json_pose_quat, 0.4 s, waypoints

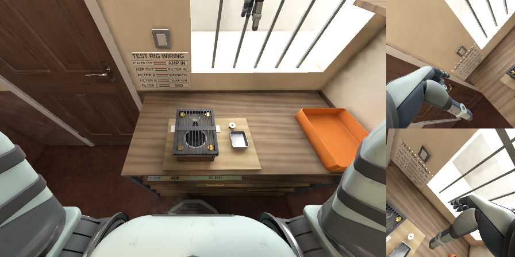R 544 -144 527, 0 0 -100, 100 0 0, 81, tips 13 -10 103, 18 89 104, 3 88 105, -11 90 102. L 492 273 601, 0 0 -100, -100 0 0, 61, tips 13 11 103, 13 -89 104, 5 -37 63, -9 -33 56. Base. Head 0 55. Camera 126 1 635, 57 0 -82, 0 -100 0
{"right": {"position": [0.544, -0.144, 0.527], "rotation": [0.001, -0.707, -0.707, 0.001], "gripper": 0.081, "thumb": [0.013, -0.010, 0.103], "index": [0.018, 0.089, 0.104], "middle": [0.003, 0.088, 0.105], "ring": [-0.011, 0.090, 0.102]}, "left": {"position": [0.492, 0.273, 0.601], "rotation": [0.001, 0.707, -0.707, 0.000], "gripper": 0.061, "thumb": [0.013, 0.011, 0.103], "index": [0.013, -0.089, 0.104], "middle": [0.005, -0.037, 0.063], "ring": [-0.009, -0.033, 0.056]}, "base": [0.000, 0.000, 0.000], "head": [0.002, 0.960]}

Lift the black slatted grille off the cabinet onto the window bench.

{"right": {"position": [0.543, -0.144, 0.527], "rotation": [0.000, -0.707, -0.707, 0.001], "gripper": 0.061, "index": [0.014, 0.089, 0.104], "middle": [0.005, 0.036, 0.066], "ring": [-0.009, 0.034, 0.059]}, "left": {"rotation": [0.000, 0.707, -0.707, 0.000], "thumb": [0.013, 0.010, 0.103], "middle": [0.005, -0.036, 0.063]}}
